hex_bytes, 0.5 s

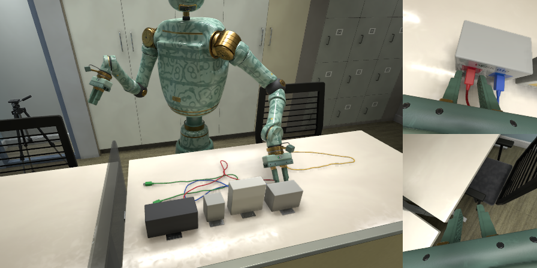R -534 412 1088, -38 77 -51, -80 0 60, 27. L 327 637 740, 15 77 -62, -97 0 -23, 29. Base. Camera 685, 0 48 88, 100 0 0

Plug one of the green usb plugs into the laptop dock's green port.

800800800800800800C0283D8A17107CC7FE841BB7800800800
